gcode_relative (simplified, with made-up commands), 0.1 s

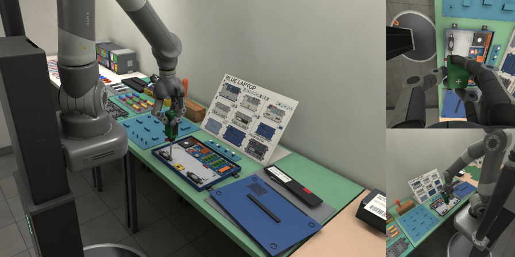R 377 10 205, 6 2 -100, 100 3 7, 35, tips 0 -17 173, 30 13 175, 0 41 179, -30 -7 171. Base. Camera -225 -868 737, 56 68 -47, 79 -61 5

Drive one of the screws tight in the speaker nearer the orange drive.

G91 G1 X0.3 Y-2.4 Z7.0 A0.0 B0.0 C0.0 S19.7
